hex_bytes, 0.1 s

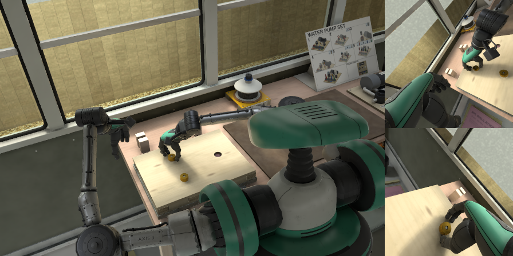R -128 881 993, 0 100 0, -75 0 66, 39, tips 14 20 124, 23 76 125, 6 73 125, -10 41 63, -21 39 56. L -271 721 864, 0 100 0, -16 0 -99, 70, tips 15 -4 124, 21 -89 126, 4 -90 125, -13 -90 122, -28 -92 108. Base. Camera 950, -3 60 80, 100 6 0

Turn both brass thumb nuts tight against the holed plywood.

80D7E87BE8038007A985780080080080080080080080080080080080080080080080080080080080080043F800800800800800800800800800800800800800800800800800800
